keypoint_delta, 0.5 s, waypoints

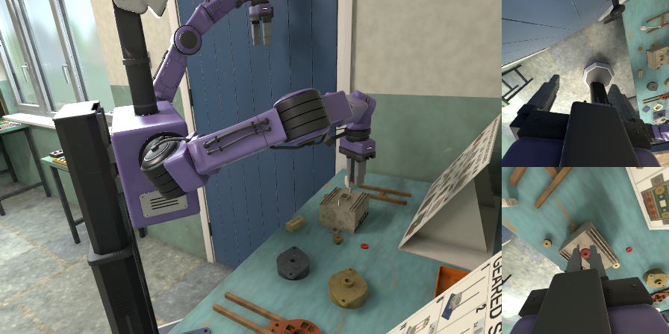R 271 421 890, 0 100 0, 44 0 -90, 19. L 38 40 1317, 0 100 0, 34 0 -94, 94. Base. Camera 543, -3 37 93, 100 8 0

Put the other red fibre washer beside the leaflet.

R559509412526499483474500517 L501500499 B500500500
